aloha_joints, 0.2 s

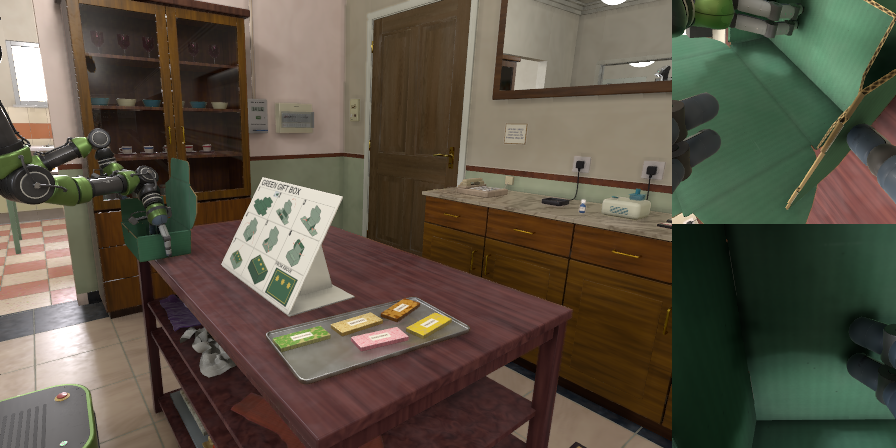R joints -28 10 82 -41 -101 -71, 502 -92 23, 10 -3 -99, -10 99 -4, 75, tips 0 -46 146, 12 45 147, -12 45 147. L joints 6 -10 124 10 -103 -69, 456 138 176, 40 -69 -60, -16 59 -79, 75, tips 0 47 145, 12 -46 147, -12 -45 146. Torso joints 694. Base. Camera 252 -1503 431, 54 81 -24, 84 -55 1
[0.099, -0.178, 2.172, 0.172, -1.794, -1.199, 0.59, 0.000, 0.047, 0.145, 0.012, -0.046, 0.147, -0.012, -0.045, 0.146, -0.481, 0.168, 1.425, -0.723, -1.769, -1.234, 0.59, 0.000, -0.046, 0.146, 0.012, 0.045, 0.147, -0.012, 0.045, 0.147, 0.694, 0.000, 0.000, 0.000]

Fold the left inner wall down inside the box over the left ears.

[-0.002, -0.182, 2.192, 0.155, -1.777, -1.107, 0.58, 0.000, 0.045, 0.145, 0.012, -0.045, 0.147, -0.012, -0.045, 0.146, -0.494, 0.172, 1.390, -0.740, -1.761, -1.205, 0.65, 0.000, -0.046, 0.146, 0.012, 0.061, 0.147, -0.012, 0.045, 0.147, 0.693, 0.000, 0.000, 0.000]
